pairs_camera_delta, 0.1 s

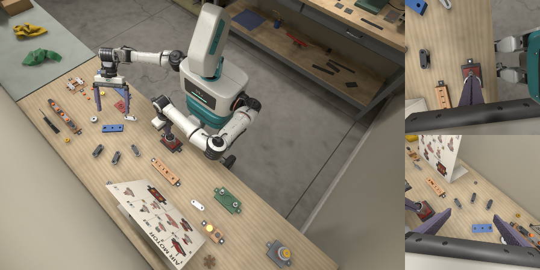R -441 -124 1110, -8 89 44, -100 -9 2, 128. L -185 -13 1202, -3 48 88, 69 -63 37, 2. Base. Camera 1151, 3 -48 -88

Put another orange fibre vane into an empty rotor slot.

R: position x=+0 y=+0 z=+0 | L: position x=+0 y=+4 z=+7 grip=-1 | base forward=+0 left=+0 turn_left=+0.0
